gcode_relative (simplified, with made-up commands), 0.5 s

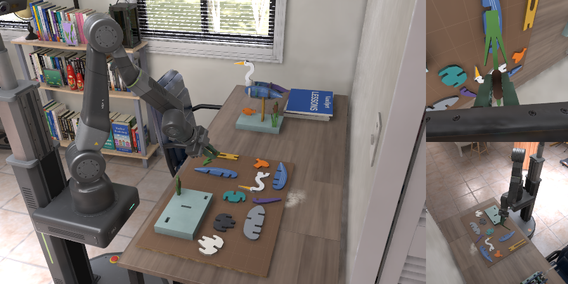R 421 279 154, 47 46 -75, -4 86 50, 14. Base. Camera 835 -877 952, -29 81 -52, 95 32 -3

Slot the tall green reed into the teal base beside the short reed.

G91 G1 X0.5 Y-56.7 Z17.3 A-5.8 B-17.6 C-4.3 S0.0
